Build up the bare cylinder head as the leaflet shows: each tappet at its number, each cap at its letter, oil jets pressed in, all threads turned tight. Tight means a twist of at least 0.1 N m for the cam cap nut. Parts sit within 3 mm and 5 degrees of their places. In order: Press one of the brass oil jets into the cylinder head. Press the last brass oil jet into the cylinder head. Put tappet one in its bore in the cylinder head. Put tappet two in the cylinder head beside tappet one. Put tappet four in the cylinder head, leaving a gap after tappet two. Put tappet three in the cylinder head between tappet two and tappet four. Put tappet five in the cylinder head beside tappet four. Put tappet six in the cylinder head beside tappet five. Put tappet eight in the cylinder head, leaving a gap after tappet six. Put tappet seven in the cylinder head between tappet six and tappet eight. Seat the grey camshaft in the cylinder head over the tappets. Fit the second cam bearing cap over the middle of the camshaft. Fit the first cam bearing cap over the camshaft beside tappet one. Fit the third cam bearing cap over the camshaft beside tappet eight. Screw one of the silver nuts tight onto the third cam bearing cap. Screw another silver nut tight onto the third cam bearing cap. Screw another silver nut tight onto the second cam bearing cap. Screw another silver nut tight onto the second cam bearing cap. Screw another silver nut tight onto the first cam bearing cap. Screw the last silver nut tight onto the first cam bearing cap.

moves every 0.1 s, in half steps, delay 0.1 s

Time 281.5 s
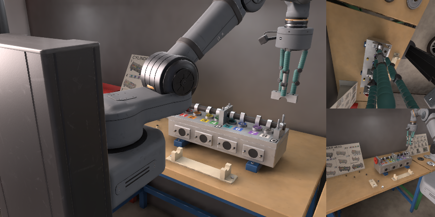C519 R603563478499600501529501404028e554489445

R501514498500568500500
R498516499500568500500
R498516499500568500500
R498516499501568498500
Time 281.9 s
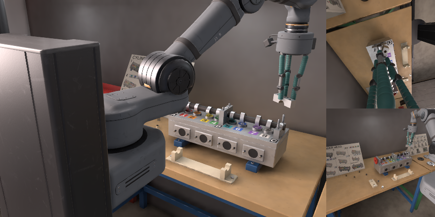C519 R603566477499600501477501403028e553490446

R498516499500568497500
R498518499498568499500
R498520499500568500500
R500522497500564500500
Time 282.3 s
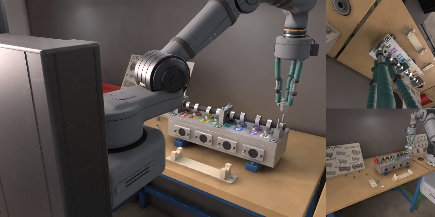C519 R603570477500600501432501426028e552490447

R501524498500548500500
R500522500500534500500
R500514500
R500504500501504498500
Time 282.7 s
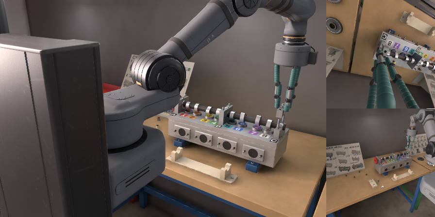C519 R603575477500600500410500457028e552492449

hold
R500498500500500500500
hold
R500500500
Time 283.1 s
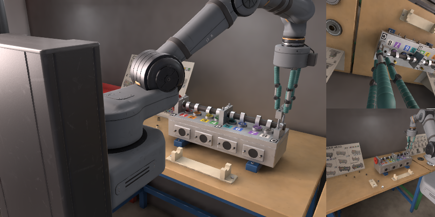C519 R603576477501600501409501459028e551492449

hold
R498502499500502500500
R501504498
R503506497499502502500
